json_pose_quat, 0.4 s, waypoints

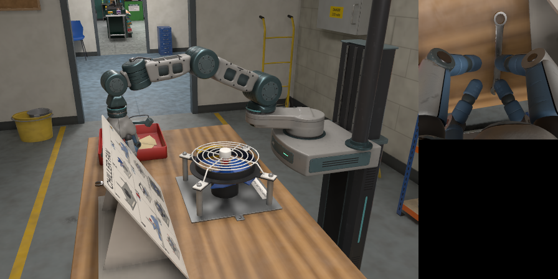R 730 37 73, -1 0 -100, 85 53 0, 32, tips 0 -26 157, 26 0 158, 0 26 157, -26 0 157. Base. Camera 723 1159 597, -23 -90 -38, -97 25 -1
{"arm": {"position": [0.730, 0.037, 0.073], "rotation": [0.005, -0.487, -0.873, 0.000], "gripper": 0.032, "thumb": [0.000, -0.026, 0.157], "index": [0.026, 0.000, 0.158], "middle": [0.000, 0.026, 0.157], "ring": [-0.026, 0.000, 0.157]}, "base": [0.000, 0.000, 0.000]}

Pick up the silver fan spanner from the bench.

{"arm": {"position": [0.738, 0.048, 0.061], "rotation": [-0.002, -0.486, -0.874, -0.001], "thumb": [0.000, -0.026, 0.158], "ring": [-0.025, 0.000, 0.157]}}
